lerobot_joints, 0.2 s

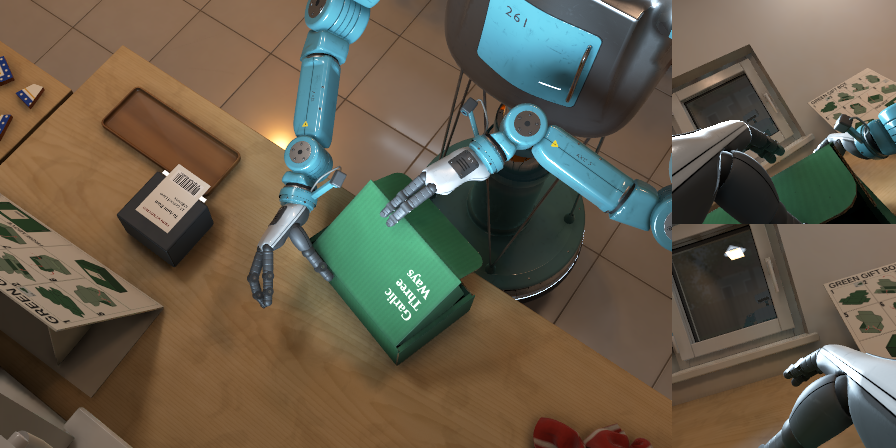R joints 39 23 -47 69 -29 -8 132, 661 -101 86, 49 77 -41, 87 -41 27, 96, tips 15 -12 123, 21 106 124, 4 106 126. L joints 47 25 -78 123 -24 -73 84, 463 -22 159, 56 -33 -76, -78 9 -62, 96, tips 15 9 124, 21 -104 125, 4 -105 125. Torso joints 365. Base. Camera 992 265 1382, -32 -27 -91, -60 80 -2
{"right_j1.pos": 39.4, "right_j2.pos": 22.5, "right_j3.pos": -46.7, "right_j4.pos": 69.5, "right_j5.pos": -29.3, "right_j6.pos": -8.3, "right_j7.pos": 132.0, "right_grip.pos": 100, "right_thumb_x.pos": 14.8, "right_thumb_y.pos": -12.1, "right_thumb_z.pos": 122.8, "right_index_x.pos": 21.2, "right_index_y.pos": 105.5, "right_index_z.pos": 124.3, "right_middle_x.pos": 4.3, "right_middle_y.pos": 106.3, "right_middle_z.pos": 125.6, "left_j1.pos": 47.2, "left_j2.pos": 24.9, "left_j3.pos": -78.4, "left_j4.pos": 122.7, "left_j5.pos": -23.7, "left_j6.pos": -73.3, "left_j7.pos": 84.4, "left_grip.pos": 100, "left_thumb_x.pos": 15.3, "left_thumb_y.pos": 9.2, "left_thumb_z.pos": 123.7, "left_index_x.pos": 21.1, "left_index_y.pos": -103.9, "left_index_z.pos": 124.7, "left_middle_x.pos": 3.7, "left_middle_y.pos": -104.5, "left_middle_z.pos": 124.8, "t1.pos": 364.9, "forward.pos": 0.0, "left.pos": 0.0, "turn_left.pos": 0.0}

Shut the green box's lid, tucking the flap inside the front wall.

{"right_j1.pos": 39.5, "right_j2.pos": 22.7, "right_j3.pos": -47.0, "right_j4.pos": 69.7, "right_j5.pos": -29.1, "right_j6.pos": -8.4, "right_j7.pos": 132.0, "right_grip.pos": 100, "right_thumb_x.pos": 15.7, "right_thumb_y.pos": -15.0, "right_thumb_z.pos": 121.9, "right_index_x.pos": 21.3, "right_index_y.pos": 105.7, "right_index_z.pos": 123.6, "right_middle_x.pos": 4.3, "right_middle_y.pos": 106.4, "right_middle_z.pos": 125.6, "left_j1.pos": 50.8, "left_j2.pos": 24.6, "left_j3.pos": -75.8, "left_j4.pos": 127.1, "left_j5.pos": -13.3, "left_j6.pos": -78.7, "left_j7.pos": 80.0, "left_grip.pos": 100, "left_thumb_x.pos": 15.5, "left_thumb_y.pos": 7.1, "left_thumb_z.pos": 124.2, "left_index_x.pos": 21.0, "left_index_y.pos": -103.6, "left_index_z.pos": 124.4, "left_middle_x.pos": 3.8, "left_middle_y.pos": -104.7, "left_middle_z.pos": 124.8, "t1.pos": 364.5, "forward.pos": -0.1, "left.pos": 0.0, "turn_left.pos": 0.0}
